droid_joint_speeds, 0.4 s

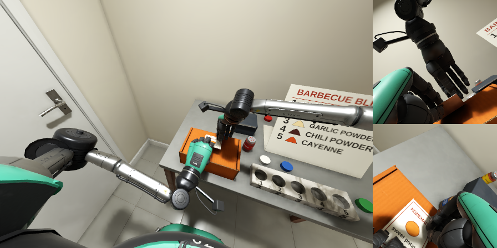R joints 96 32 -103 105 -113 69 -107, 465 -31 121, -24 -1 -97, 97 10 -24, 0, tips 14 42 123, 21 51 126, 4 51 125, -13 51 122, -28 53 109. L joints 58 39 -110 126 -54 -87 105, 406 5 131, 83 -19 -53, -52 11 -85, 0, tips 16 -39 124, 21 -51 125, 5 -50 125, -12 -47 122, -28 -49 110. Torso joints 331. Base. Head 14 41. Camera 102 21 531, 70 18 -69, 24 -97 -1

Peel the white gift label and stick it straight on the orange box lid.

[-0.07, -0.09, -0.03, -0.08, -0.07, -0.04, 0.04, 1.00, 0.000, 0.000, 0.000, 0.000, 0.000, 0.000, 0.000, 0.000, 0.000, 0.000, 0.000, 0.000, 0.000, 0.000, 0.000, -0.03, 0.00, 0.00, -0.01, 0.03, 0.02, 0.02, 1.00, 0.003, 0.002, 0.001, 0.000, 0.000, 0.000, 0.000, 0.003, -0.003, 0.000, 0.000, 0.000, 0.000, 0.000, 0.000, 0.000, 0.000, 0.000, 0.000, 0.00, 0.00]
